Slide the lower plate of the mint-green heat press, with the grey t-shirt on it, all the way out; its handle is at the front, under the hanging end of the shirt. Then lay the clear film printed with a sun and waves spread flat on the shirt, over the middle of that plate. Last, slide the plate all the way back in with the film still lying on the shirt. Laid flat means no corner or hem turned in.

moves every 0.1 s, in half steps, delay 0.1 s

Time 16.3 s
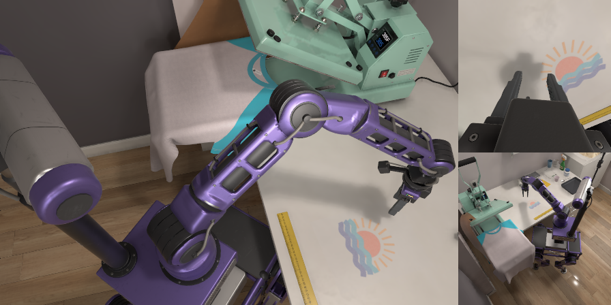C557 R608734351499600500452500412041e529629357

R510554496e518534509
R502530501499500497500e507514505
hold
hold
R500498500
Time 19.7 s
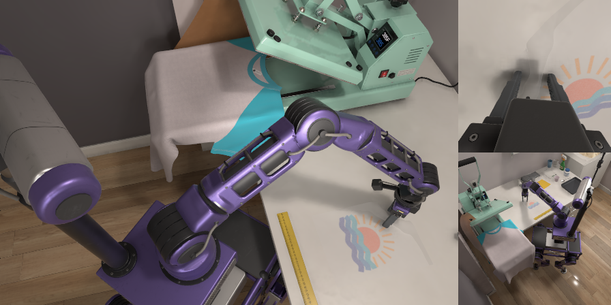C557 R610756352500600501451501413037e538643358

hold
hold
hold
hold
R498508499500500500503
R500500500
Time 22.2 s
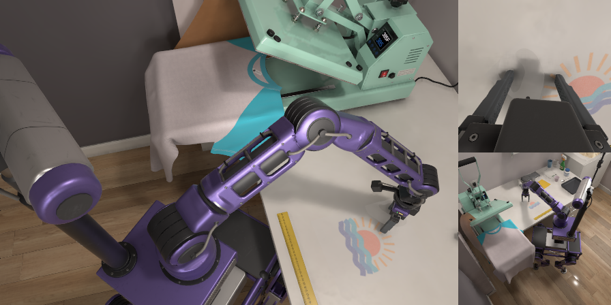C557 R610756350500600501450501413069e537643358

R498514499
hold
hold
R498512499
R498510499
R498508499
R498506499
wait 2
R498506499497500501490
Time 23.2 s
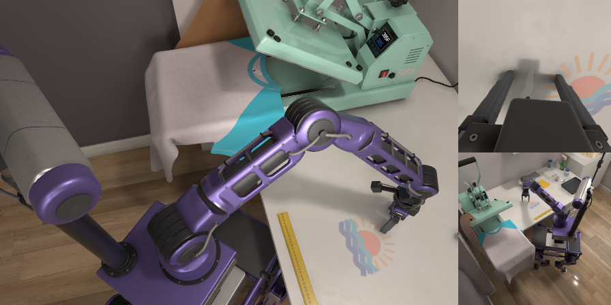C557 R610756350500600501450501413070e537642358

R498506499497500501490
R498506499499500502490
R498506499499500502490
R498506499497500501490
R498506499497500501493
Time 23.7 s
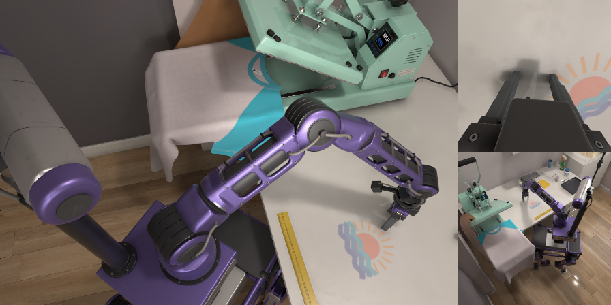C557 R610756350500600501450501413048e537643358

hold
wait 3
R500500500500500500500
hold
R500500500500500500503
hold
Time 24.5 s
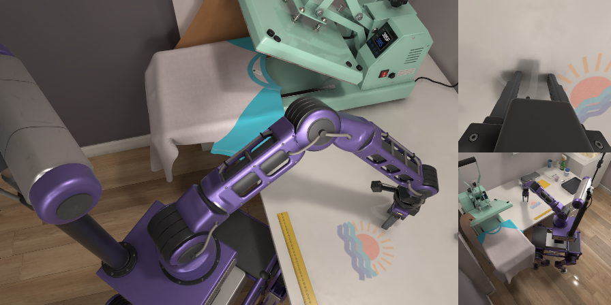C557 R610756350500600501450501413043e537642358

hold
R500500500500500500524
hold
hold
hold
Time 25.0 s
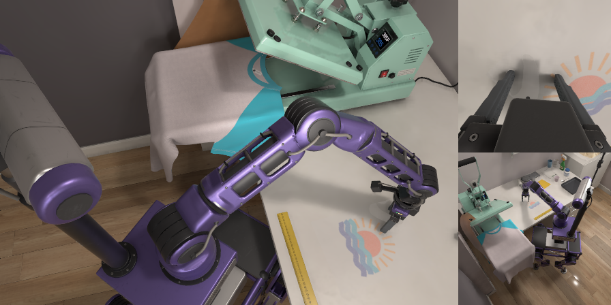C557 R610756350500600501450501413070e537642358

R500502500
R500504500
R500506500
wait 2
R498506499500500500490
R498506499500500500490
R499506502500500500490
R499506502500500500490
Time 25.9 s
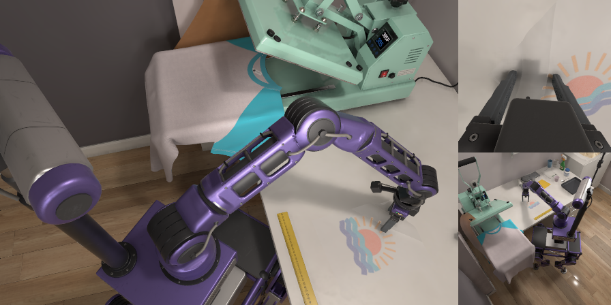C557 R610756350501600501450501413060e537642358

R497506501500500500490
R498506499500500500490
hold
R500506500502500501497
hold
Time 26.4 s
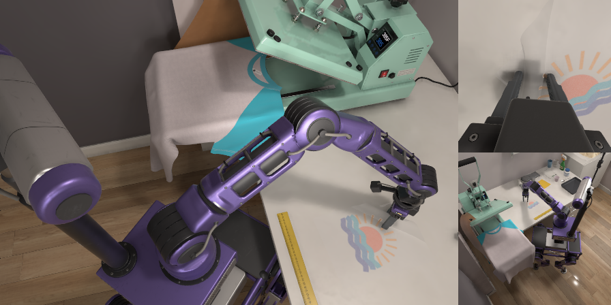C557 R610756350501600501450501413041e537642358

hold
hold
hold
R497506501500498500490
R497506501499498502490
R499506502499500502490
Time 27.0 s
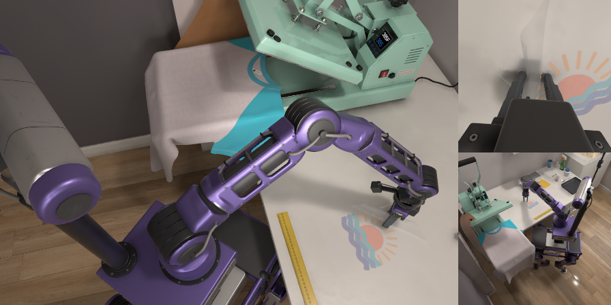C557 R610756350501600501451501413028e537642358

R500506500500500500490
R498506499500500500490
R498506499500500500491
hold
hold
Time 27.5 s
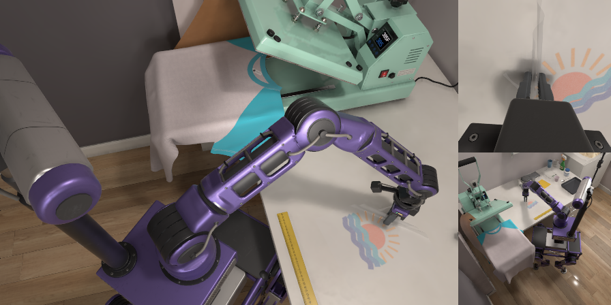C557 R610756350501600501451501413011e537642358

R497484497
R494458493
R495430491
R494414489
R490406483499500502500
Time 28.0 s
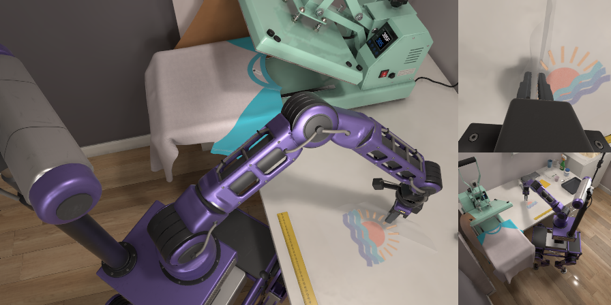C557 R609748349501600501451501413010e535637357

R487402478
R486406475
R490440483
hold
R500502500
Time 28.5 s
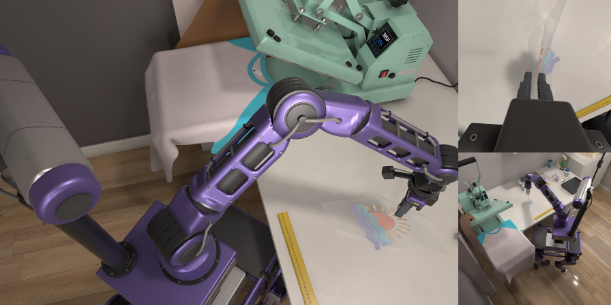C557 R606724344500600501451501413010e526623353

hold
R500500500
hold
hold
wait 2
R495478491
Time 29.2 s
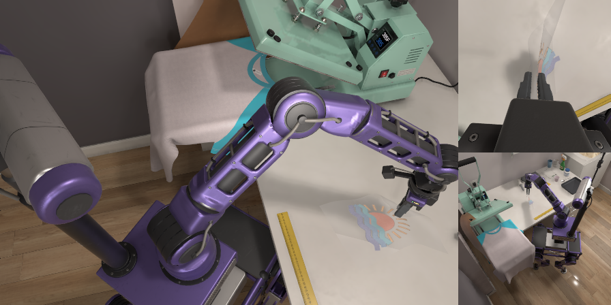C557 R606724344500600500451500413009e527623353

R489454485
R480432479
R473422481
R462412487
R455410495499502502500
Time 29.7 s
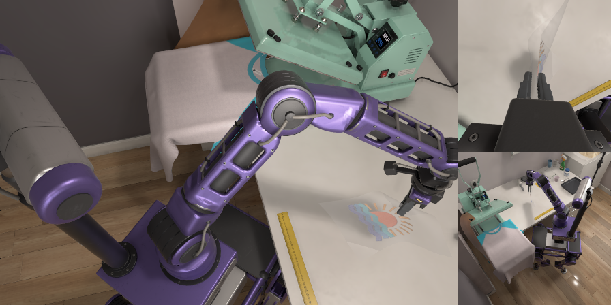C557 R602711340500600501451501413009e520615349

R445412504499504502500
R439416512
R435422522498504499500
R433428527
R429430532499502502500
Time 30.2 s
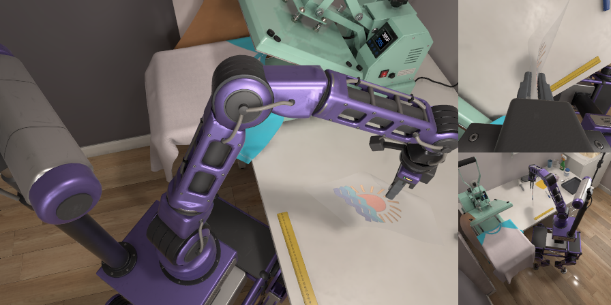C557 R585685343501600500448501414009e497599342

R429430532499504502500
R436436530
R445446525499502502500
R456458519501502503500
R468470515
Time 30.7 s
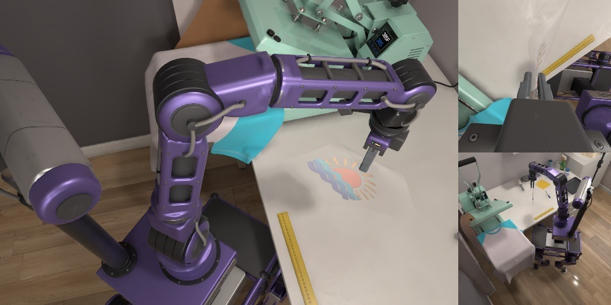C557 R567668350500600500446500416009e482592330

R484484509
hold
R500500500500502500500
hold
R500500500500500500500
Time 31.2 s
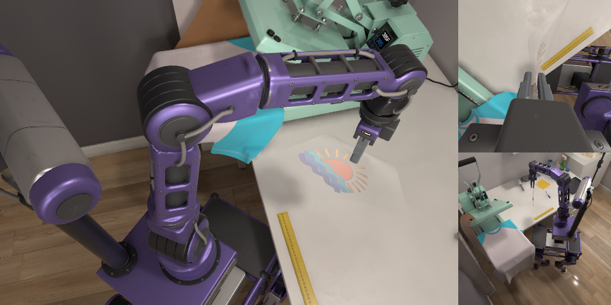C557 R564665352500600500446500416009e480591328

hold
hold
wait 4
Re498502510
hold
Re496502520
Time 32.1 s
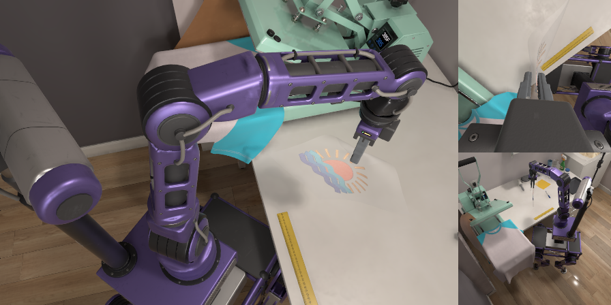C557 R564665352500600500446500416009e480591329

Re493504527
Re493504529
Re494506530
R497500501e491506527
R478496513e481498494
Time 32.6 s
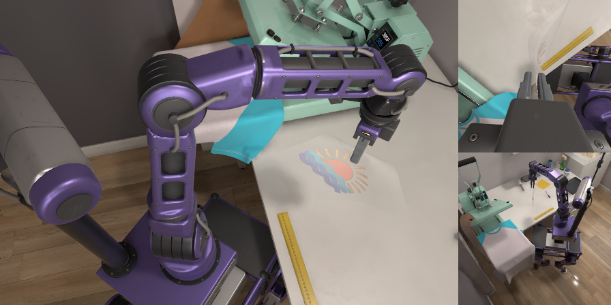C557 R564665352500600500446500416009e478592335

R455492521e475486445
R438492527e488480385
R430494535e512488352
R422494540e524502365
R409486544e517510397
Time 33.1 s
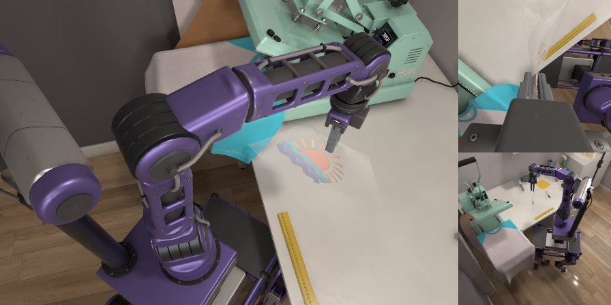C557 R549663359500600500446500416009e476589314

R401486549e520514424
R402488547500500500500e514510449
R403490549e503506475
R400490551e499502493
R402490551e497500501
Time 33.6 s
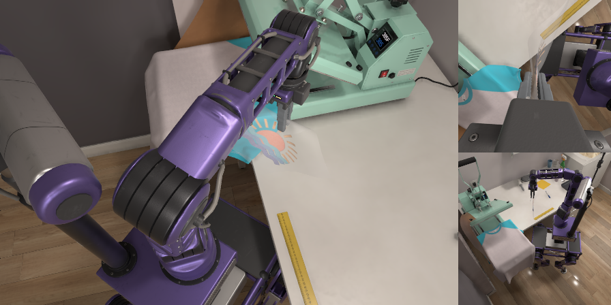C557 R523660372501600500446500416009e480592295

R403488549e496496509
R402490551e494494519
R404492552e491494527
R405492555e489494534
R404494557
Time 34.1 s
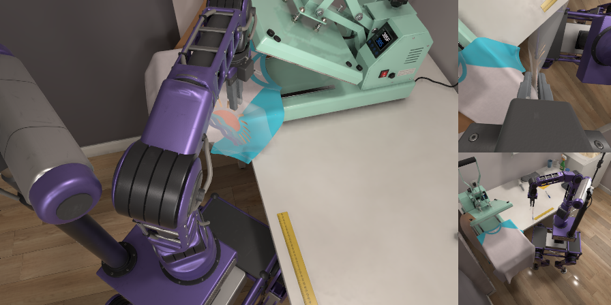C557 R496657386500600500446500416009e478591299

R405494559
R409496561
R413498562
R417500562502500501500
R424502562
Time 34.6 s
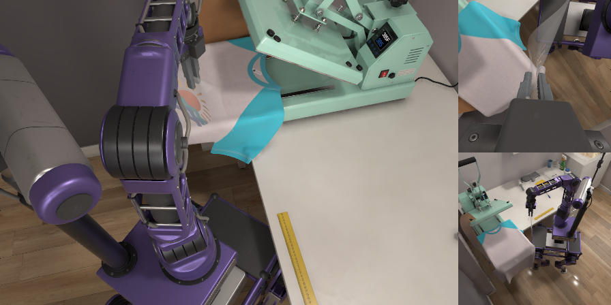C557 R468656404500600500446500416009e470589316

R430506562
R444514566
R463524571
R487534575
R512544574503500499500
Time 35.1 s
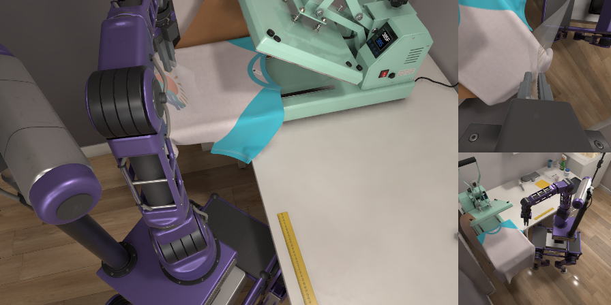C557 R456661422500600500446500416009e461592335

R529548568
R539548565e481522564
R541550564503500499500
R539552563
R542552562505500498500
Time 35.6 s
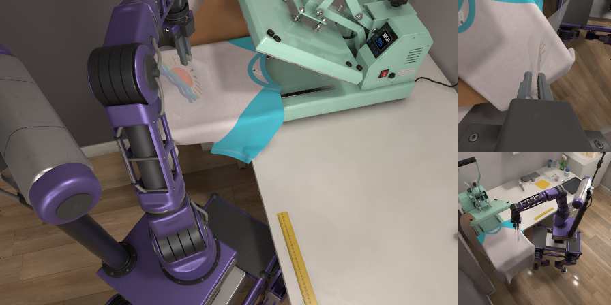C557 R464673439501600501446501416009e457597350

R542550562508500497500
R540552561508500497500
R540554561508500497500
R538558561509500495500
R535560557509500495500
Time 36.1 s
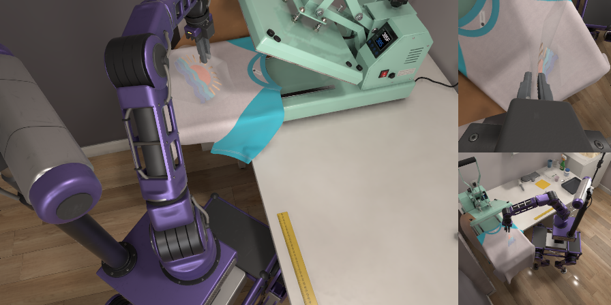C557 R475688456504600506446507416009e458606366

R534564555506498496500
R535564553506500496500
R532566549509500495500
R531566547509500495500
R526558538
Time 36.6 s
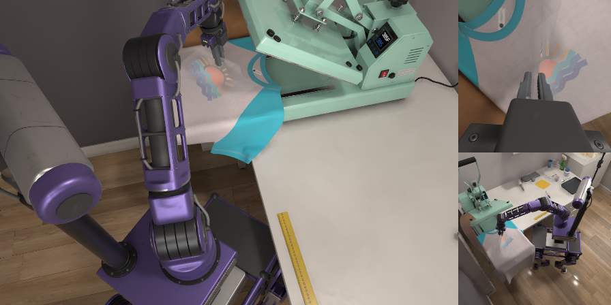C557 R485706470508599512446515417009e460617379

R520546530505500498500
R510528517
hold
R501502503
hold
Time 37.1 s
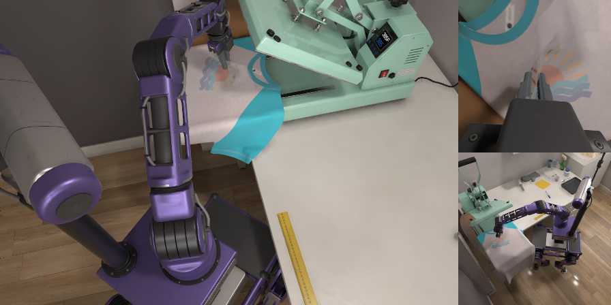C557 R488714476510598515446518417009e461624386

R500500500
hold
R498494495
R489482485497500501500
R477466471
R469454460495500502500
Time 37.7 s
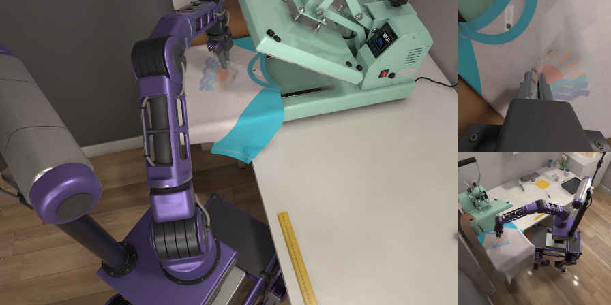C557 R487713475509599514446517417009e461622384

R465446452494500504500
R464442449494500504500
R461440448494500504500
R461440448494500504500
R463442447492500503500
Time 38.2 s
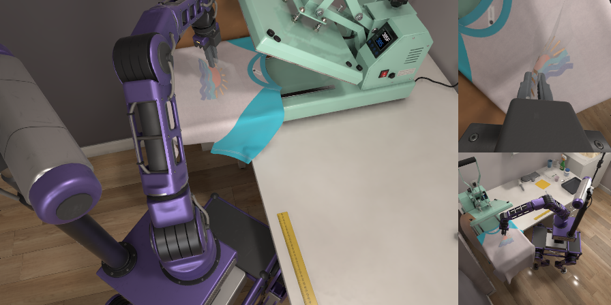C557 R478698462506599510446512417009e458610372

R464442445492500503500
R467442444494500504500
R467440442495500502500
R467442444495500502500
R467442444495500502500
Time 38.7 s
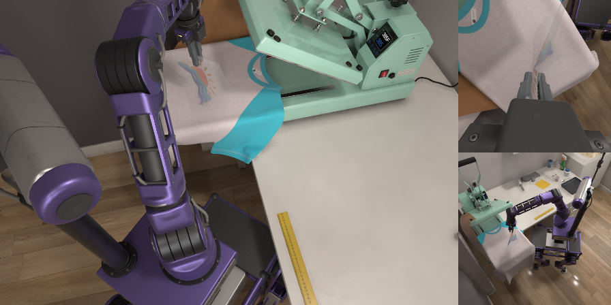C557 R468682446503600506446506416009e457600357

R470442441
R470442441495500502500
R471446443
R475452449495500502500
R479460455
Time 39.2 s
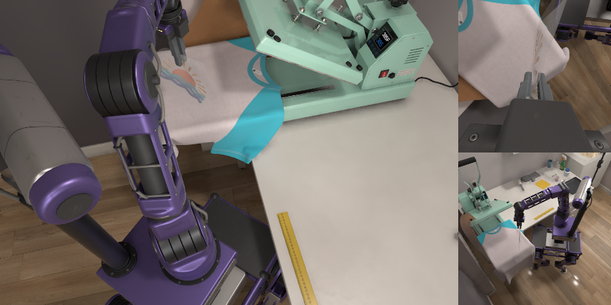C557 R460666431501600502446503416009e459594342

R486470471497502503500
R490480481
R495490491
R497498497
hold
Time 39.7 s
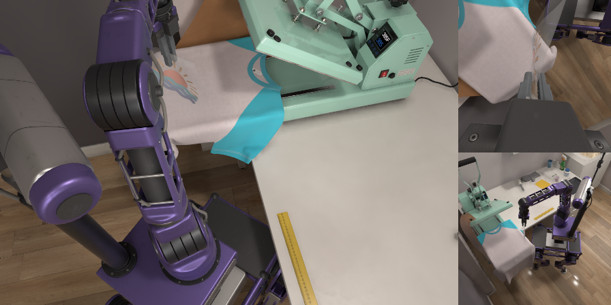C557 R456659423500600500445500416009e461592335

hold
hold
hold
hold
hold
R483500510500508500500
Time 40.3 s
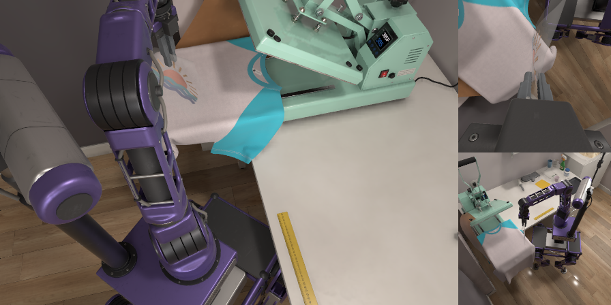C557 R456659423500600500445500416009e461592335

R465500523500518500500
R454500529500522500500
R453500531500524500500
R452502533500526500500
R457506537501524498500
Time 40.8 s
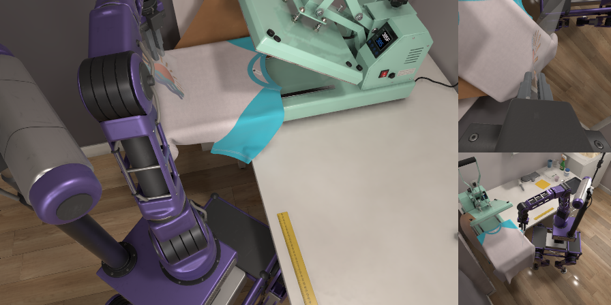C557 R446659429500600500431500427009e457594341

R472516538501518498500
R487526542502512501500
R510532540502508501500
R525534536
R530536533
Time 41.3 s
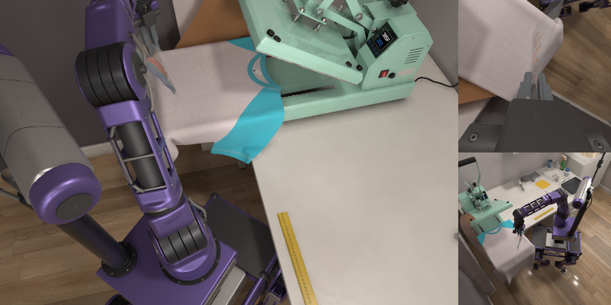C557 R442665440501600500422500437009e451599352

R533536530503498499500
R533536530
R534536529501500498500
R534538529501500498500
R534538529
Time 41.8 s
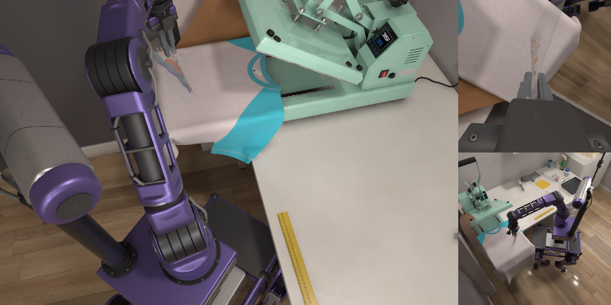C557 R451675449502600501422502437009e452603360

R532538528503500499500e497518525
R533540526503500497500
R531538525
R532536523501500498500
R524530520501500498500
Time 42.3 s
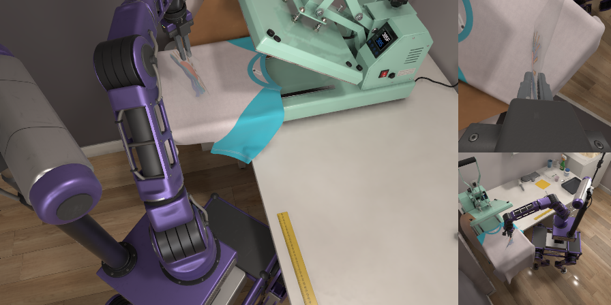C557 R460685456503600502423504437009e452608367

R517522516503500499500
R510512508
hold
hold
R500500500
R507508505501500498500
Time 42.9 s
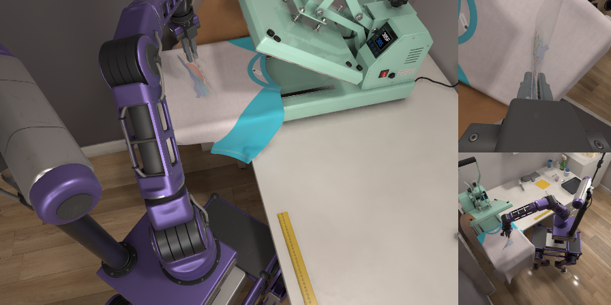C557 R463689459504600503423505437009e453610370

R517522516
R525534523501500496500
R530540527503500497500
R530540527503500497500
R532540528503500497500
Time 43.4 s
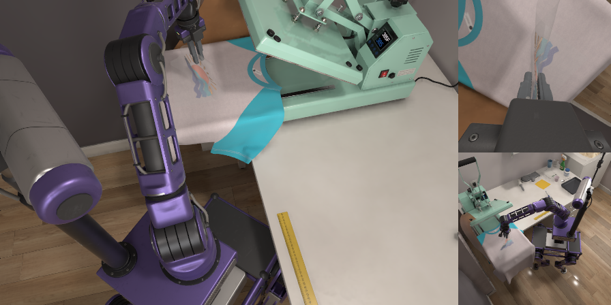C557 R468696463506600505423507437009e454614375

R530542527503500497500
R530542527503500497500
R529544524503500497500
R527542524503500497500
R524538520501500496500
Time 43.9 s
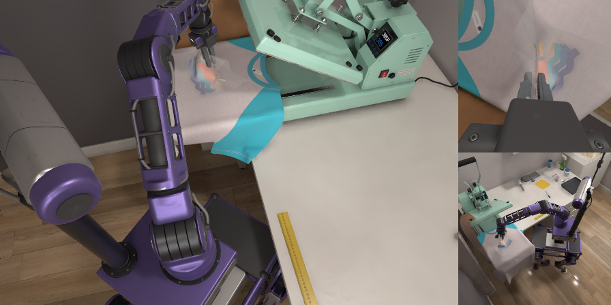C557 R477707470509599507423511437009e456621382

R519530518501500496500
R513520512
hold
hold
hold
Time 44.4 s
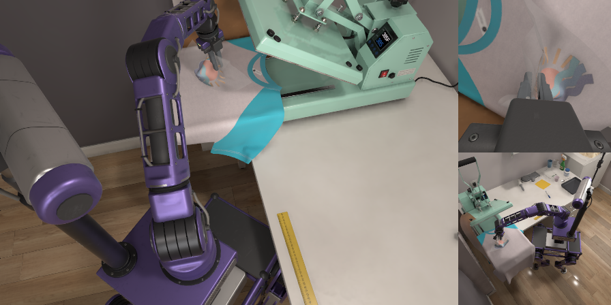C557 R481714474511599508423513438009e457626387

hold
hold
hold
hold
hold
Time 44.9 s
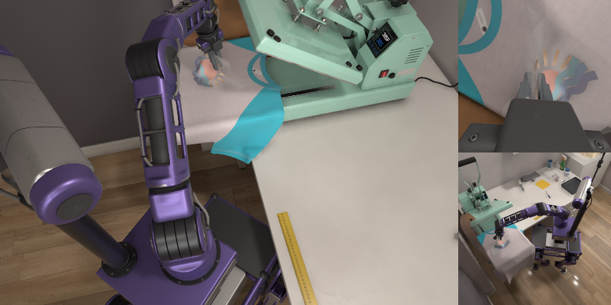C557 R481714474511599508423514438009e457626386

hold
hold
hold
hold
hold
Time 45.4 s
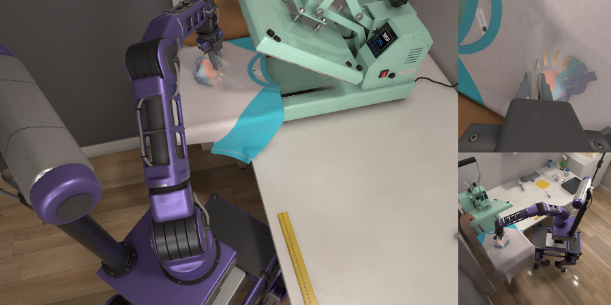C557 R481714474511599508423514438009e457626386

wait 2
R503496486
R506490470
R505482465
R502480468
R496478473
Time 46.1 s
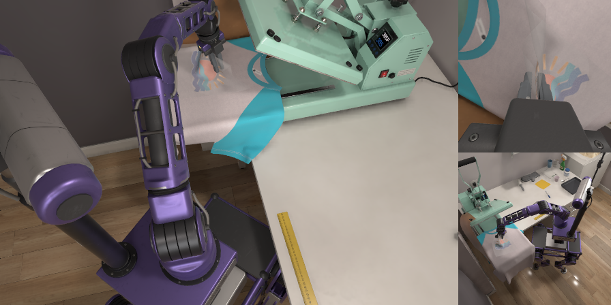C557 R482712469511599508423514438009e457621383

R493472475500500500500
R490470481
R488468487
R487472490
R490480492
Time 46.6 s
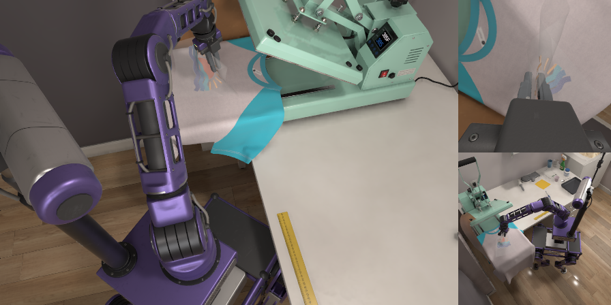C557 R480705463511599509423514438008e456614376

R495490496
hold
R498500499
hold
hold
